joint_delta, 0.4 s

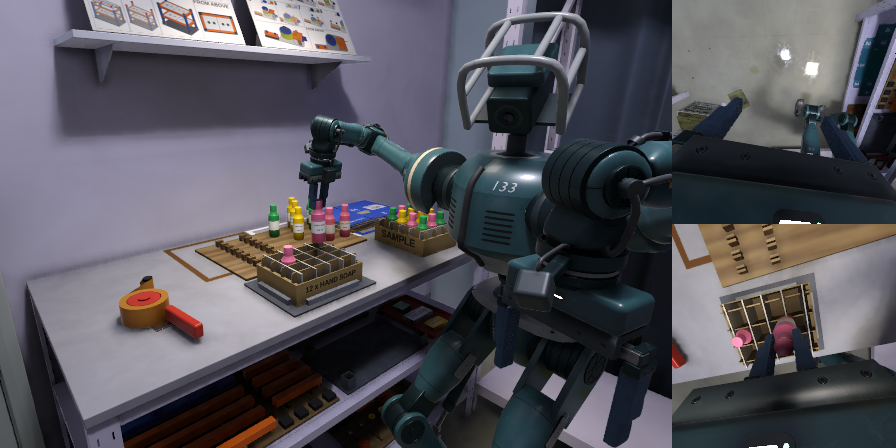R joints 6 104 15 125 -76 103 -68, 311 -398 230, 3 -18 -98, -97 -25 1, 24. L joints -24 122 29 95 119 -88 19, 426 406 239, 0 0 -100, 0 -100 0, 110. Torso joints 324. Base. Camera 774 610 512, -44 -85 -29, -89 46 0

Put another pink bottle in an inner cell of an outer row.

R397605566533564396572495 B500500500
